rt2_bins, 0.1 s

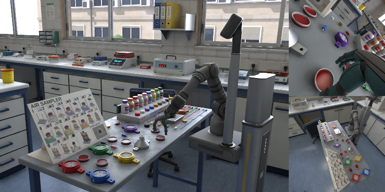R 238 387 49, 0 0 -100, 100 -5 0, 69, tips 13 -1 105, 18 80 105, 3 80 105. Base. Camera -647 1543 606, 64 -73 -24, -75 -66 1

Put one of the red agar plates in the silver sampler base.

0 128 127 121 128 128 128 38 128 128 128 128 128 128 128 128 128 128 128 128
